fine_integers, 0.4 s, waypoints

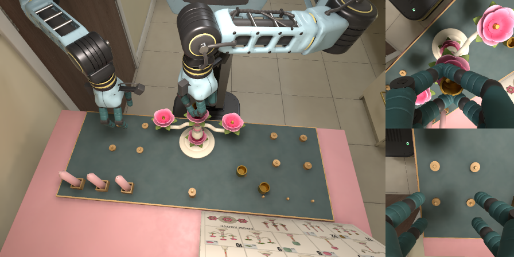R 446 -247 141, 0 0 -100, 100 4 0, 58, tips 19 -37 131, 19 37 131, -19 37 131, -19 -37 131. L 455 -28 216, 0 0 -100, 67 74 0, 0, tips 21 -2 126, 19 -9 132, -19 0 127, -19 7 131. Base. Camera 783 -6 696, -48 -5 -87, -9 100 -1
44569,-24678,14144,21797,22622,47,5796,1901,-3686,13095,1857,3730,13119,-1857,3688,13122,-1857,-3715,13108,45513,-2799,21623,11348,29288,-32,0,2067,-236,12557,1857,-931,13198,-1857,-10,12716,-1857,665,13076,0,0,0

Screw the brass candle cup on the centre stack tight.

44653,-24593,14140,21736,22648,-2,5871,1900,-3779,13094,1857,3758,13118,-1857,3704,13123,-1857,-3787,13111,45628,-2614,21281,16351,26833,-28,0,1851,-1326,11907,1857,2514,10858,-1857,2281,11080,-1857,-2403,10863,-35,13,4
